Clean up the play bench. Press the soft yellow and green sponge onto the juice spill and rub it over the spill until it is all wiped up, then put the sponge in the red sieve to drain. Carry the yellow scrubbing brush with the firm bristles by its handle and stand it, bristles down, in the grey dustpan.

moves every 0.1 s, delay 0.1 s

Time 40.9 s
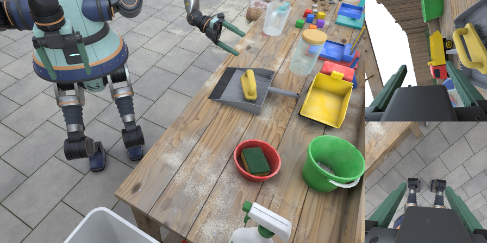C549 R430613390500600501403500475080e361565401 L563636466573512433495599513080e499567536

hold
hold
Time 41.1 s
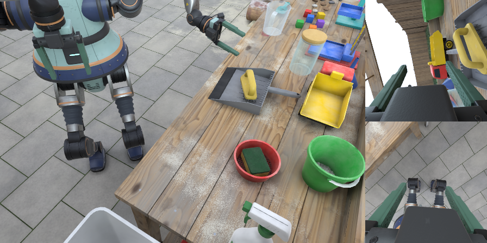C549 R430613390500600501403500475080e361565401 L563636466573512433495599512080e499567536

hold
hold
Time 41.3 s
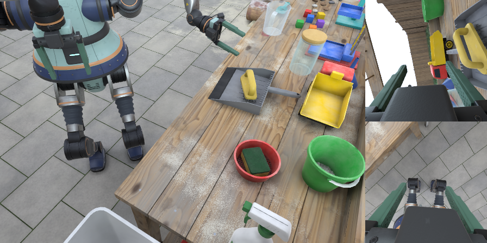C549 R430613390500600501403500475080e361565401 L563636466573512433495599512080e499567536

hold
hold
